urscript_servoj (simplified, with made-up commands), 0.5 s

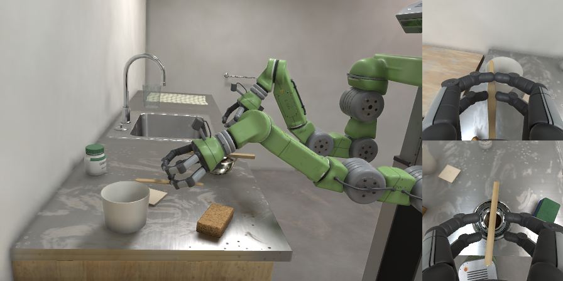R joints 8 -10 92 66 62 -151 152, 554 -266 162, 57 -8 -82, -14 -99 0, 37, tips 18 -27 131, 18 26 131, -18 26 130, -18 -27 130. L joints -17 28 54 38 0 -71 128, 813 50 138, 88 4 -47, 4 -100 -1, 0, tips 18 9 130, 18 -4 130, -18 -15 130, -18 13 130. Torso joints 599. Camera 914 738 454, -28 -91 -30, -96 26 8
right: servoj([0.1436, -0.1666, 1.6139, 1.1581, 1.0885, -2.6289, 2.6573])
right: rq_move(180)
right: set_thumb([0.018, -0.027, 0.131])
right: set_index([0.018, 0.026, 0.131])
right: set_middle([-0.018, 0.026, 0.130])
right: set_ring([-0.018, -0.027, 0.130])
left: servoj([-0.2968, 0.4813, 0.9440, 0.6666, 0.0028, -1.2436, 2.2409])
left: rq_move(255)
left: set_thumb([0.018, 0.009, 0.130])
left: set_index([0.018, -0.004, 0.130])
left: set_middle([-0.018, -0.015, 0.130])
left: set_ring([-0.018, 0.013, 0.130])
set_torso([0.599])

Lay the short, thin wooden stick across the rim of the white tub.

right: servoj([0.1446, -0.1701, 1.6189, 1.1575, 1.0919, -2.6312, 2.6591])
right: set_thumb([0.018, -0.026, 0.130])
right: set_index([0.018, 0.027, 0.131])
right: set_middle([-0.018, 0.027, 0.130])
left: servoj([-0.2229, 1.0720, 0.4252, 0.3190, 0.1916, -0.8512, 1.8260])
left: set_thumb([0.018, 0.007, 0.130])
left: set_index([0.018, -0.002, 0.129])
left: set_middle([-0.018, -0.013, 0.129])
left: set_ring([-0.018, 0.011, 0.129])
